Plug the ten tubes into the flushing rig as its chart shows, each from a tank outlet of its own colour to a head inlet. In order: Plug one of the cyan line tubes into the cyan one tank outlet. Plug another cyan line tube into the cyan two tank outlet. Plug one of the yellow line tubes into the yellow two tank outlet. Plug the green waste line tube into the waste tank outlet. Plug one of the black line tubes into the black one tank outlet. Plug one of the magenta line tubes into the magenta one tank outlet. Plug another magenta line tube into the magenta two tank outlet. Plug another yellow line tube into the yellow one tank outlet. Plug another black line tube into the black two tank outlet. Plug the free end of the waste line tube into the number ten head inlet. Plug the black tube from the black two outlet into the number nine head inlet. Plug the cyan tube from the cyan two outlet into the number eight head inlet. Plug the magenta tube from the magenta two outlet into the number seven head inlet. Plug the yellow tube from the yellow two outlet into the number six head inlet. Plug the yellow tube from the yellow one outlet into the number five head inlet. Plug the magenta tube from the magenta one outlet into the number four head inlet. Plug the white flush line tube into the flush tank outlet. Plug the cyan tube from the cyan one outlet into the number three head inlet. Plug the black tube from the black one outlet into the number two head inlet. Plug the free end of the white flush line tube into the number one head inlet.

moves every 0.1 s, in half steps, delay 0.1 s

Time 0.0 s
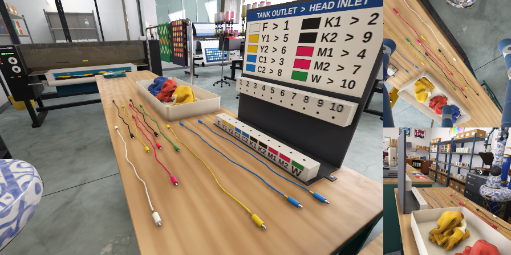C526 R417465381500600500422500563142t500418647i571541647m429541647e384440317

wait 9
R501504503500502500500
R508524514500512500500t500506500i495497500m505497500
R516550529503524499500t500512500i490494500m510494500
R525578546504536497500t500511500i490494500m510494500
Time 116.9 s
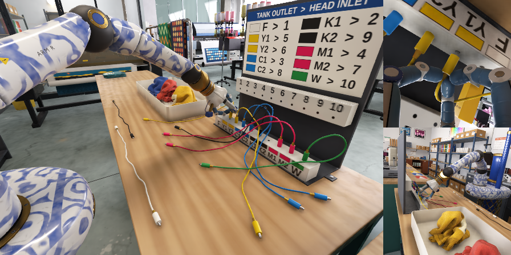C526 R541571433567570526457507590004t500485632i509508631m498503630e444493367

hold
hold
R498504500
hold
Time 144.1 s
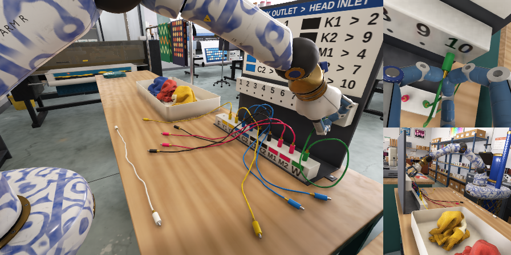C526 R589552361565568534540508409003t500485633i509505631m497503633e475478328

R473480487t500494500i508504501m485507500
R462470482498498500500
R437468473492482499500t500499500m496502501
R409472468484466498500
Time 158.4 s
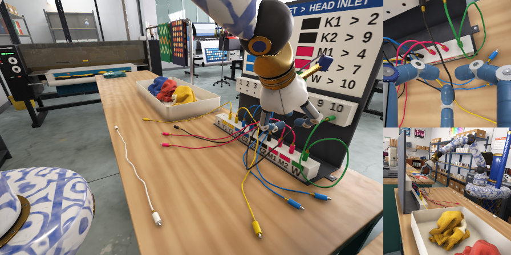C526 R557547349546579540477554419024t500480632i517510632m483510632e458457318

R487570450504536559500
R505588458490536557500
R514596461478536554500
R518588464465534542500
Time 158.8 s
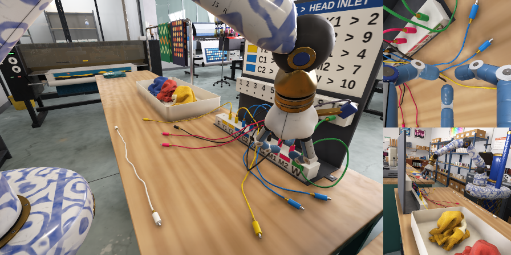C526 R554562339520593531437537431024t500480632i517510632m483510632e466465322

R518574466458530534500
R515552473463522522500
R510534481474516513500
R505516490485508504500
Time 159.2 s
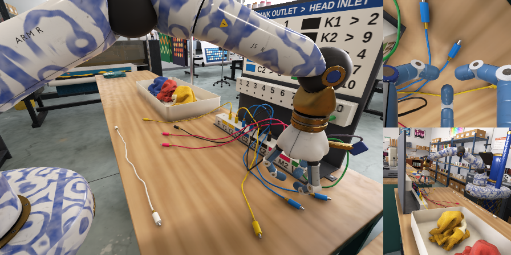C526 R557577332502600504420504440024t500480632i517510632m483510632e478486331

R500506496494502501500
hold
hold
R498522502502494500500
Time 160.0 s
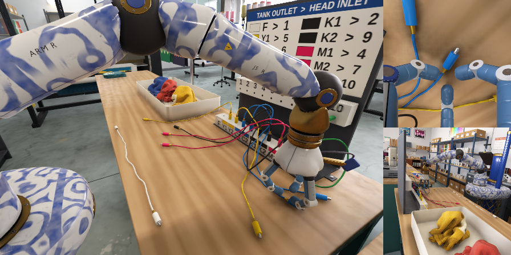C526 R556587331500600500422500437024t500480632i517510632m483510632e481493333

R500524500e501516508
R500510500
hold
R500500500
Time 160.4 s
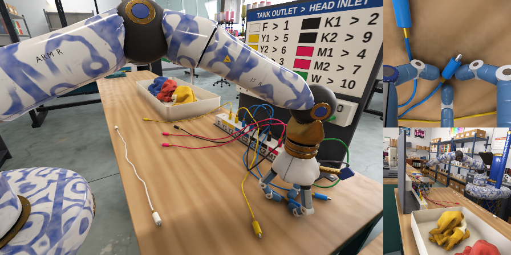C526 R556592331500600500423500436024t500480632i517510632m483510632e481496334

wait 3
R500502500
hold
hold
Rt500505500i496498500m504498500
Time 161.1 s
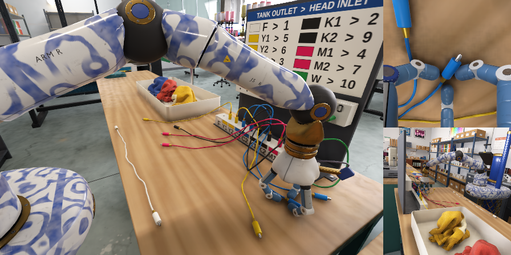C526 R556592331501600500423501436024t500480632i517510632m483510632e481496334

hold
Rt500505500i496498500m504498500
Rt500499500i501500500m504497500
Ri501500500m504497500
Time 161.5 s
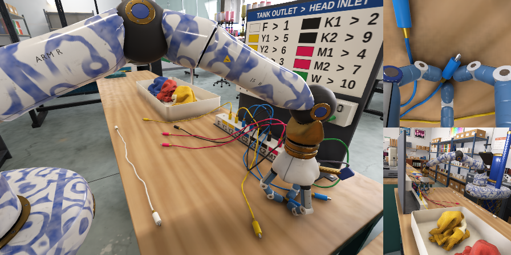C526 R556592331501600500423501436016t500484633i514509632m487508632e481496334

Rm504497500
Rm504498500
Rm504498500
Rm504498501
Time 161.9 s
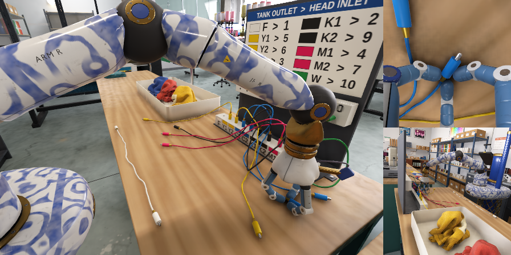C526 R556592331501600500423501436014t500483632i515509632m491505632e481496334

Rm504498501
Rm504498500
Rm504497500
Rm504497500
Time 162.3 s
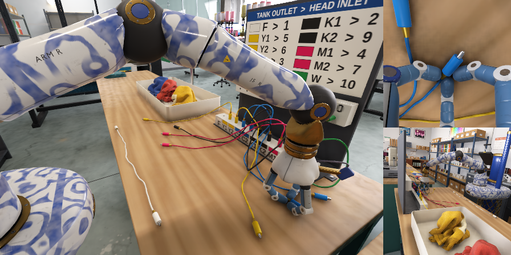C526 R556592331501600500423501436010t500483632i515509632m496503632e481496334

Rt500503499i498498499m502499498
Rt500506498i494496497m504497496
Rt500508496i492495495m506496493
Rt500505498i495498497m504497496
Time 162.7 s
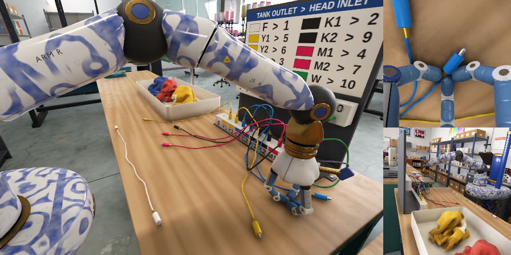C526 R556592331501600500423501436006t500484632i513507631m499502632e481496334

Ri497498499
hold
Rm504496497
Ri497498498
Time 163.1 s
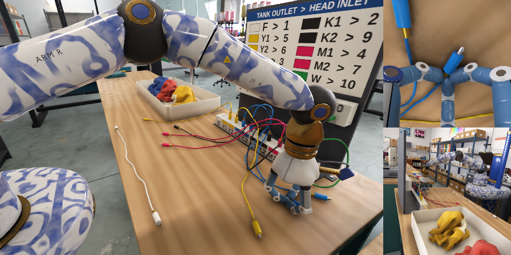C526 R556592331501600500423501436004t500486632i511507631m499502631e481496334

R498484500
R498456500t500504498
R498424504498498500500
R495396510496496500500
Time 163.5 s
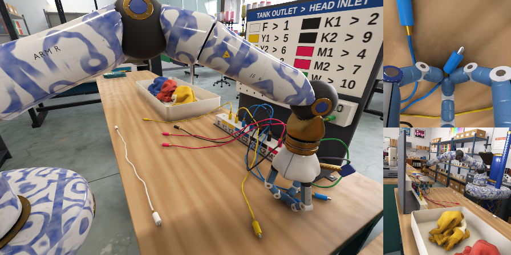C526 R556588331501600500423501437004t500486632i511507631m499502632e480493334

R492380519494490499500t500505498i496497498m505496496
R487376527490484497500i495497497m506495495
R485390541482472496500t500506497
R487414559473456493500i494496496m507494494
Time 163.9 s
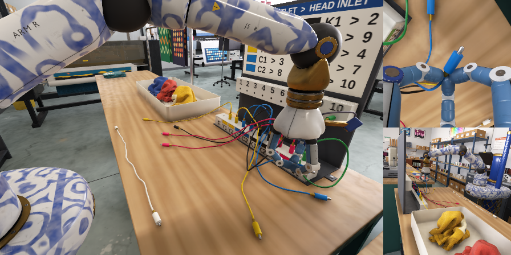C526 R555564335503600496428499431003t500486632i511506631m499502632e473482335

R492436572469444489500
R493450578471438485500t500506497
R497460578476436481500t500505497i495497497m506495495
R503474581484434478500t500505498i496498498m505495496
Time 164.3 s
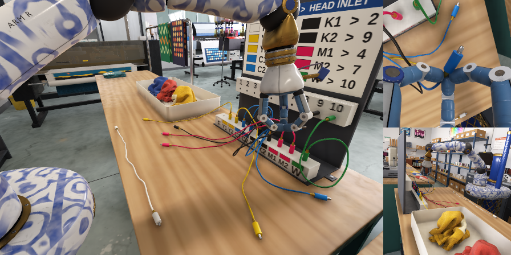C526 R553549348516597480458488410002t500486632i510506631m499502632e464478344

R517500582497434475500
R535534582511438473500m506495495
R558556577525444475500t500506496i495497496m507495494
R576556563535454478500i494496496m508494493
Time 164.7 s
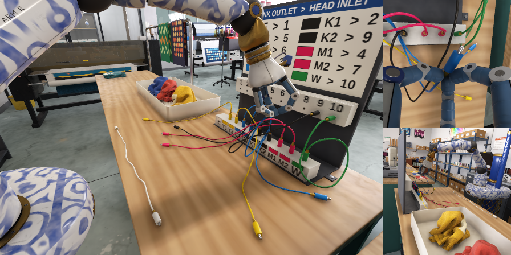C526 R558549366540591490501488401003t500486633i510506631m499502632e456475348

R576540544532470483500t500507496
R561526529521486490500
R538516518
R517508508i493496496
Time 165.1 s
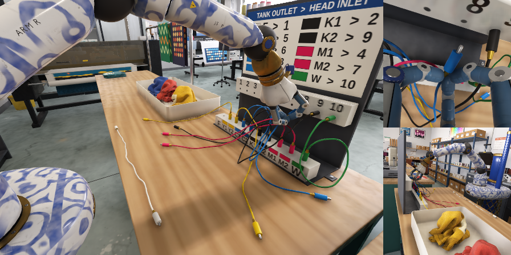C526 R572558378549585517524505403002t500487633i510506631m499502632e467480342

Rt500506497i495497497m507494495
Rt500505497m506495495
Rm506495495
hold
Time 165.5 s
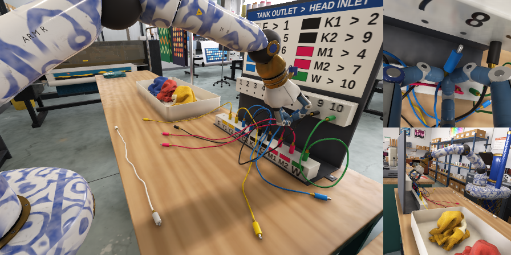C526 R574559379550585518525506403002t500487633i510506632m499502633e469482342

R502500500
R506498503
R509498507
R513498509
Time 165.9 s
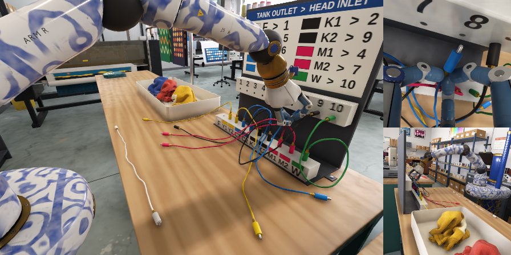C526 R575559379550585518525507403002t500487633i510506632m499502633e469483341

R511500507
R510500503
R508496503500500498500
R504494500503500494500
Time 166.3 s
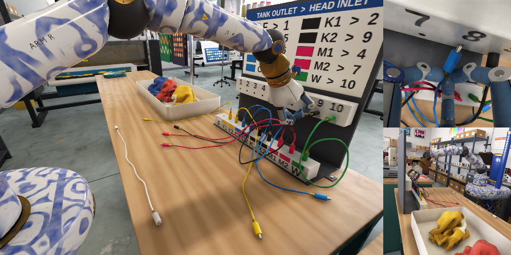C526 R577559381550585518525506403002t500487633i510506632m499502633e471486342

R502490498507500489500
R500484496510498483500t500506496i494497496m507494494
R501482494510498481500t500507496i493496496m508494493
R501480494508498481500t500507495i493496495
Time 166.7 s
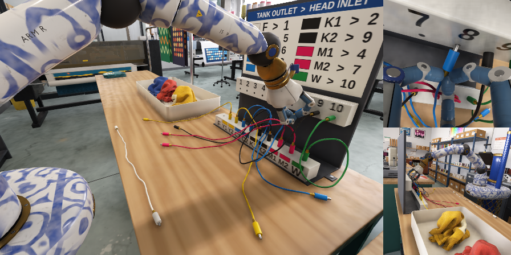C526 R577557380557579523526509404002t500487633i510506631m499502633e469482341

R503480494508498481500
R504482496510500483500m509493493
R506486497510500485500
R506492499
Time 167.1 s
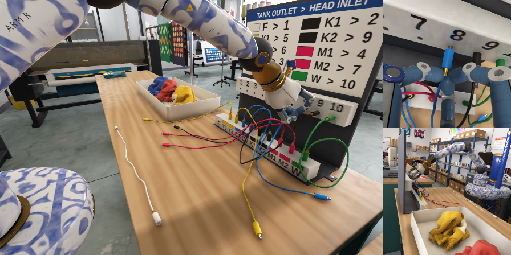C526 R578553379566570528528512405002t500486633i510505631m500502632e467475337

hold
R504498502
R504498502
hold
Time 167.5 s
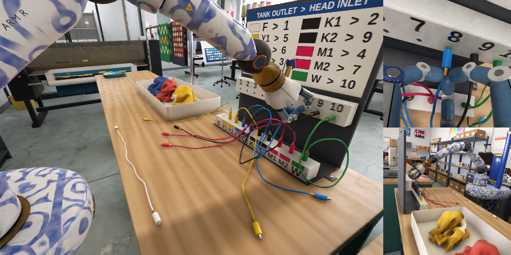C526 R578553379567568529529512405002t500486633i510505631m500501632e467474335

R504498504
R503500506
R505500507
R511500505
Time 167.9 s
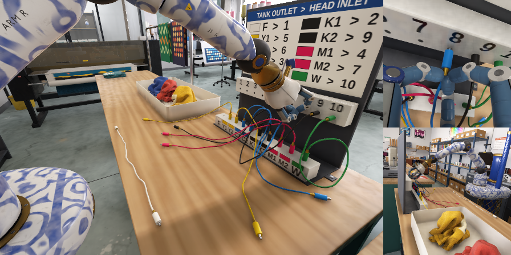C526 R578553379567568529529512405002t500486633i510505631m500501632e467474335

R515500506
R517500508m508494494
R519498508i493497496
R515498508
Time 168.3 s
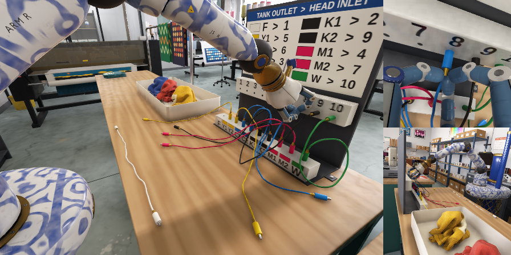C526 R579553380567568529529512405002t500487633i510505631m500502632e468475336

hold
R515498508
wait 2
R508498503t500506497i494497497m506495496
R500498498t500501499i500500499m497500499
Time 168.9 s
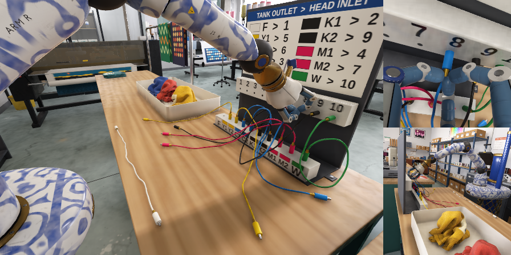C526 R579553380567568529529512405002t500487632i510505631m499502631e468476336

R492496495t500495500i505504501m487506501
R487494493t500494500i507504501m484508501
R477486489t500495500m484507501
R471478487498498500500
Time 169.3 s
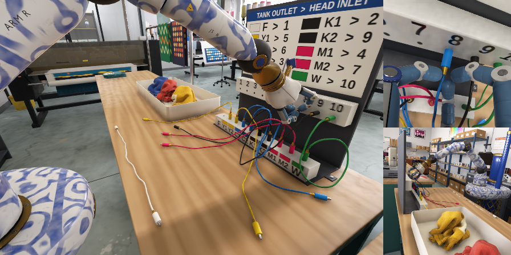C526 R578552379568567529529512405014t500483633i514508632m490507632e467473335

R454468483490490499500i501501501m497501501
R434462477482480500500
R426476478470466499500m501499500
R430494480460454498500
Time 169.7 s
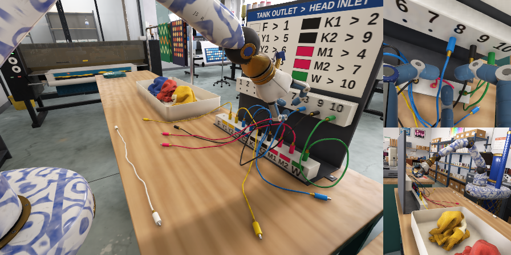C526 R568546376566569530536506407024t500480633i517510633m482510633e460464330

R433504485456448499500
R429506486454446499500
R429506484454446499500
R429506486454444499500
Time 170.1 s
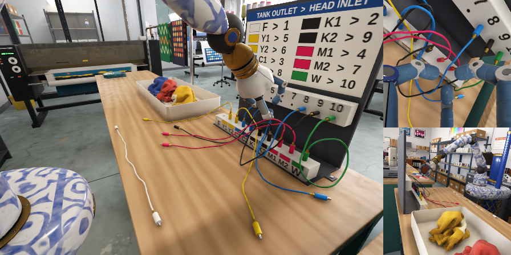C526 R553546372557576530566479428024t500480633i517510633m482510633e453456324

R430510494454444499500
R427514504456444499500
R425522520458442499500
R428526530460442502500
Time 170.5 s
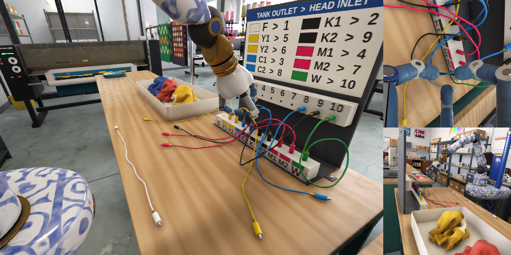C526 R537548371547584525587460470024t500480633i517510633m482510633e446452322

R428530536462440502500
R425532538464440502500
R419532541465440506500
R417532543467440508500
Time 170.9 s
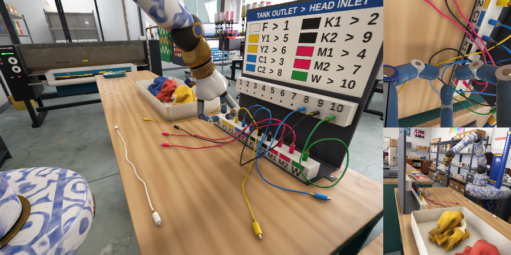C526 R521554378537591519589459522024t500480633i517510633m482510633e444451325

R415534545469438511500
R411538545471438511500
R408538546474438515500
R406540548476438519500
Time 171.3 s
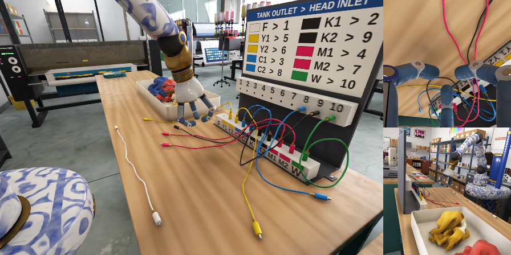C526 R502562387524596511570475567024t500480633i517510633m482510633e443454330

R412548547479438522500
R423556540483444522500
R445552528490456521500
R468542517494472515500
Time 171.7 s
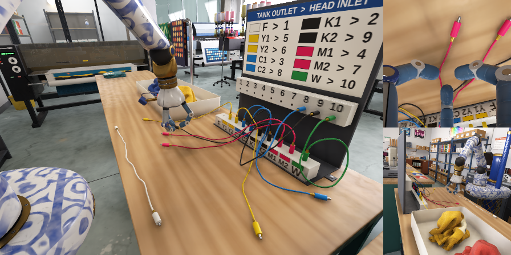C526 R483572397507600502535496594024t500480633i517510633m482510633e448460338

R485524506497486508500
hold
hold
hold
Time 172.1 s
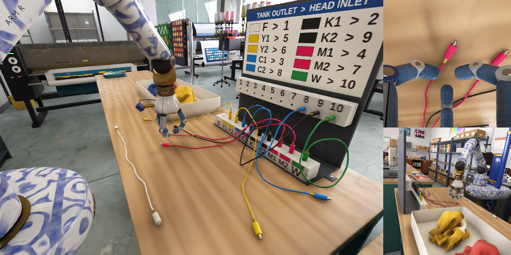C526 R478578399500600499522501598024t500480633i517510633m482510633e451465341

R500522500500498500500
R500546500500494500500
R502556500500494500500
R502550500
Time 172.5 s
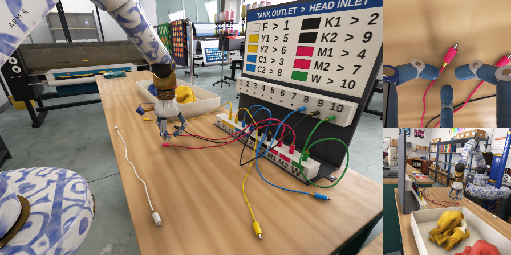C526 R478583399500600499520501598024t500480633i517510633m482510633e453467342

R500538500502498500500
R500524500
R500512498
hold
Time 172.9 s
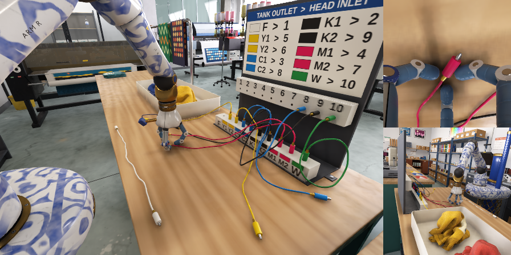C526 R478591399499600500518500598024t500480633i517510633m482510633e455471345

hold
Ri501500500
Rt500505500i496497500m504498500
R498502500
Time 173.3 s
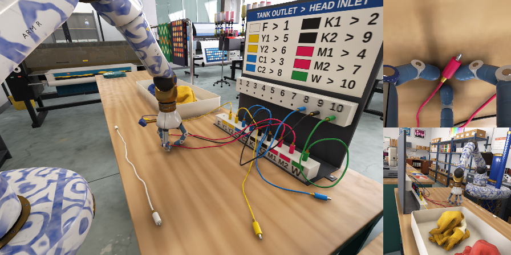C526 R478592399499600500518500598024t500480632i517510632m483510632e455471345

Rm504498500
R498502500t500499500i500500501m504498500
Ri501500500m504498500
Rm504498500
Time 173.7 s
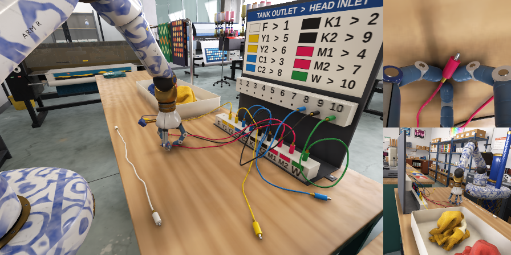C526 R478592399499600500518500598015t500484632i514508633m487507632e455471345

Rm504498500
Rm504498501
Rm504498501
Rm504498501
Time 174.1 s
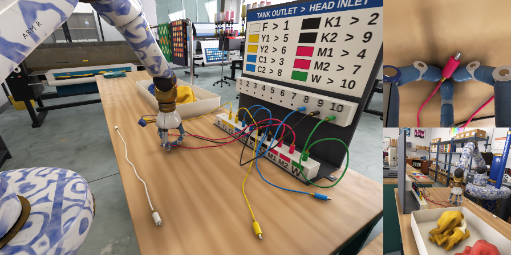C526 R478592399500600500518500598012t500483632i514508632m492505632e455471345

Rm504498500
Rm504497500
Rm504497500
Rm500499500
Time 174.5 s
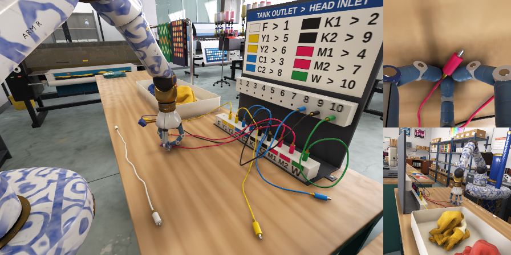C526 R478592399500600500518500598009t500483632i514508632m496502632e455471345

Rt500503499i496498498m502498498
Rt500506498i493496496m505497495
Rt500507497i492496495m507496494
Rt500505498i495497497m505496495
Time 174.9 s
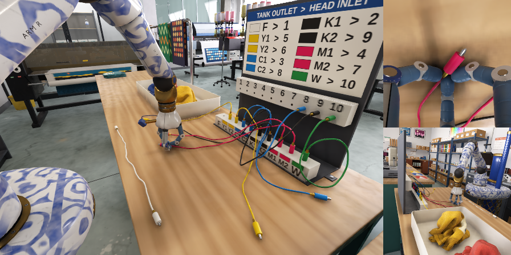C526 R478592399499600500518500598005t500484632i512507631m498502632e455471345

Ri497498499m504497497
Rt500503499
hold
R504486498t500504499
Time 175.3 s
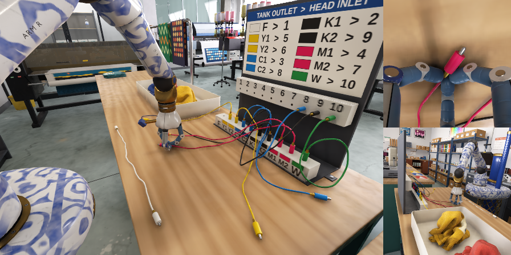C526 R478592399499600500518500598003t500486631i510506631m499502631e455471345

R512460497
R523430494500508496500i496498498m505496496
R531402491501524488500t500504498
R539396490504542482500i496497498m506495496
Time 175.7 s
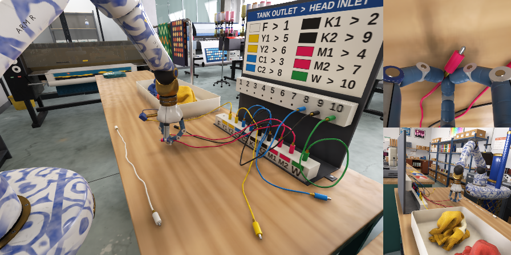C526 R481584398501600500520499598003t500486632i510506631m499502632e454467342

R545406489509554477500t500505497i495496497m507495495
R558430486511564473500t500506497i494496496m507495494
R572460482513568475500m508494494
R585480479519568478500
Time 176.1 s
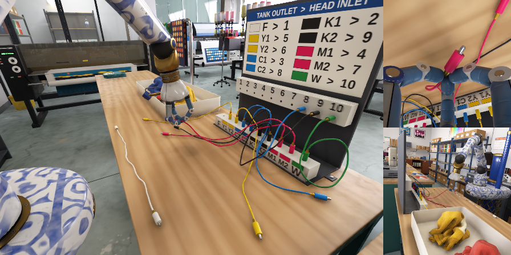C526 R491565396517598503554488583002t500487632i510506631m499502632e444457337

R591486478520566480500i493496496
R587484479522566482500t500506496m508495493
R585486481526566485500t500507496
R585488481528566487500
